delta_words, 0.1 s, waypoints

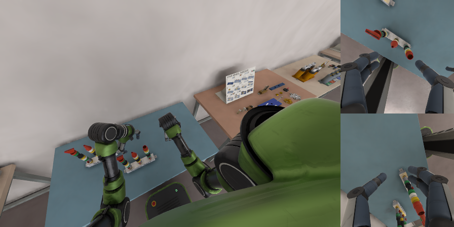R -19 716 362, 2 99 -13, 12 -13 -98, 45, tips 0 -32 145, 12 31 147, -12 31 147. L -217 604 252, -6 100 -2, 61 5 79, 79, tips 0 49 145, 12 -47 147, -12 -47 147. Base. Camera 1788, 0 79 61, 100 0 0

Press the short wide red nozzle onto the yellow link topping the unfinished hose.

done
